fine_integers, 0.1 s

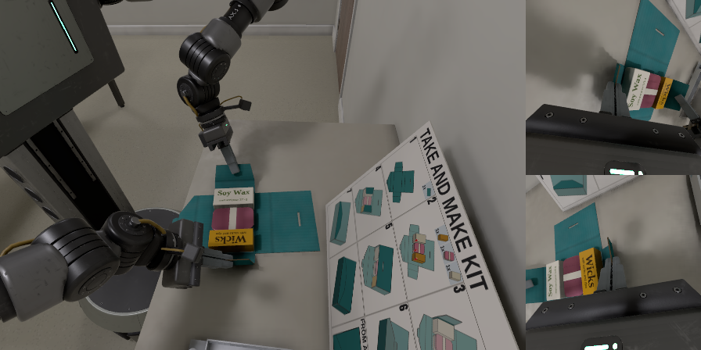R 550 -93 830, 50 47 -73, 44 -86 -25, 1. L 440 135 829, 47 -23 -85, 41 -80 44, 1. Camera 766 -302 1397, -33 58 -74, 90 44 -5
54982,-9250,82984,-25587,-4884,-8699,96,44047,13538,82938,26172,7417,5699,70

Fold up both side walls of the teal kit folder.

54417,-8132,83917,-25968,-5333,-8985,0,44657,12348,83882,27753,7467,5408,0
